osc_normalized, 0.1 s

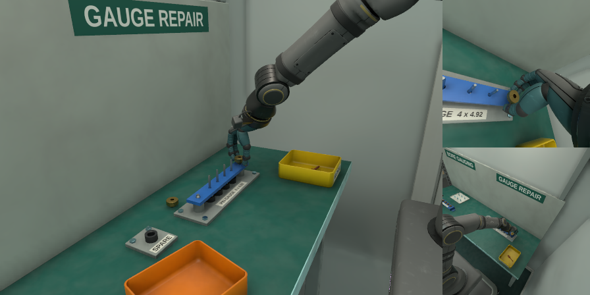R 524 -74 853, -1 0 -100, 85 -52 -1, 31, tips 13 18 105, 20 61 105, 5 61 105. Base. Camera 199 552 1142, 48 -80 -35, -86 -51 -3

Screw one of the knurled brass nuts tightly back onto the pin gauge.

[-0.003, -0.004, 0.002, 0.002, 0.005, 0.184, 0.23, 0.000, 0.000, 0.000, 0.000, 0.000, 0.000, 0.000, 0.000, 0.000, 0.000, 0.000, 0.000]
